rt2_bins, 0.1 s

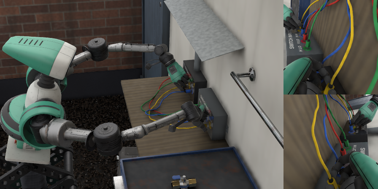R 746 -220 967, 61 3 -79, -5 100 -1, 2, tips 18 34 106, 19 58 108, 7 45 62, -10 43 56, -22 42 51. L 745 121 967, 61 8 -79, 3 99 13, 2, tips 19 -35 106, 19 -59 108, 7 -45 63, -10 -43 56, -22 -42 51. Base. Camera 252 -1611 2020, 14 84 -52, 99 -16 -1

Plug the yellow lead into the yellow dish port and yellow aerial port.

0 129 128 128 128 128 129 255 128 128 128 128 128 128 128 128 128 128 128 128 128 128 128 129 128 128 128 128 126 255 128 128 128 128 128 128 128 128 128 128 128 128 128 128 128 128 128 128
